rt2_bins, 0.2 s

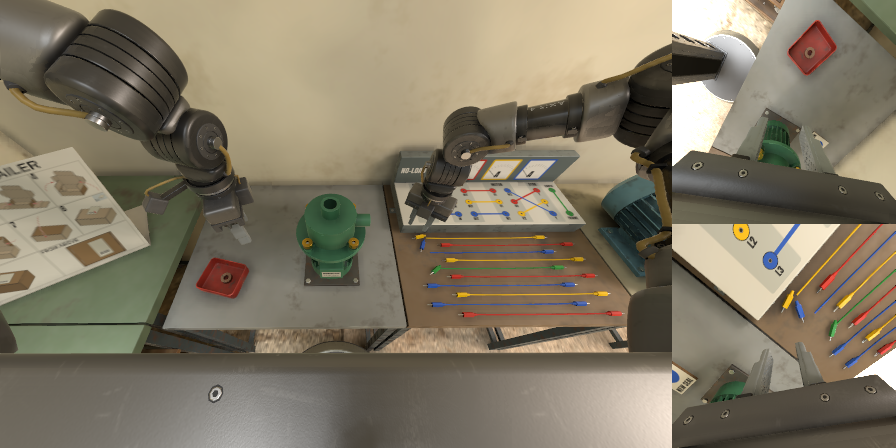R 498 -243 134, 0 0 -100, -56 -83 0, 33. L 379 189 290, 0 0 -100, 94 35 0, 45. Base. Head 0 55. Camera 123 -1 669, 57 0 -82, 0 -100 0

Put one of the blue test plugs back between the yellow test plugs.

0 127 106 99 128 127 149 180 128 128 128 128 128 128 150 128 128 128 128 128
